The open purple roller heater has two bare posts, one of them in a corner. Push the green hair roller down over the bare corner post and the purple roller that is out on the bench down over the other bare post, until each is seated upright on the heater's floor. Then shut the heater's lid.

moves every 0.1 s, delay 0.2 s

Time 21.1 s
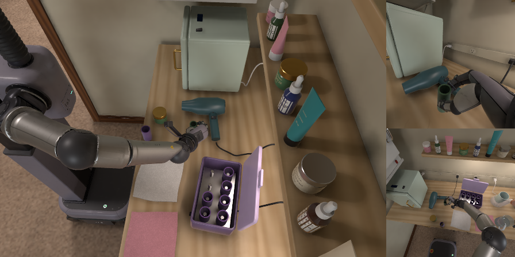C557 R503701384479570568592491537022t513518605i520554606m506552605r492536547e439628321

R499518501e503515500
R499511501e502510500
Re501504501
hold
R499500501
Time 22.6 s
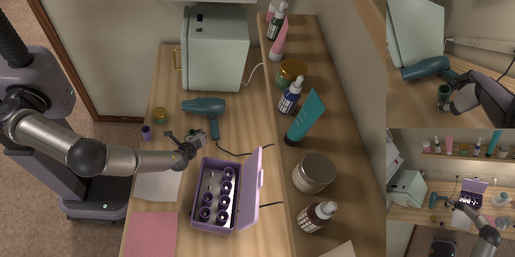C557 R503710384479570568592491538028t513515605i520556606m505556605r492536547e441634321

Rt500503500r500498505
Rt500504500r500498506
Rr500499505
hold
hold
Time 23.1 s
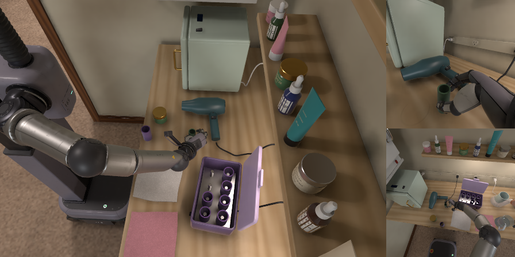C557 R503710384479570568592491538032t513516605i519561606m505561605r492533552e441634321

R499498502493500498500t500498500i500503500m500502501
R498496503485501496500t500494500i500507500m500506501r500500501
R498495505479501495500m500506500
R497495505477501494500
R497495505477501494500
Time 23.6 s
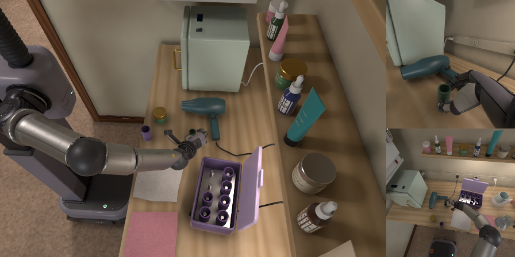C557 R503710384481576562592492538038t513514605i519565606m505565606r492533555e441630322

R497495504476501493500
R497495504476501493500
R497496504476501493500
R497496505476501494500
R497496505476501494500
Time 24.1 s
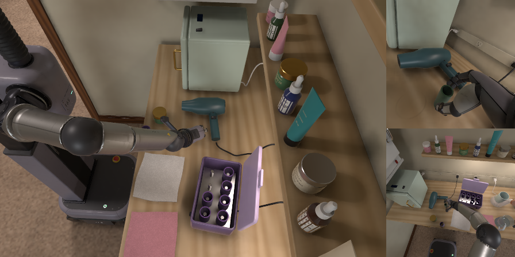C557 R502709385489593536592496539043t513511605i519568606m505567605r492533556e440618331

R497496505476501493500
R497496504477501493500e496476551
R498497503483501495500
hold
hold
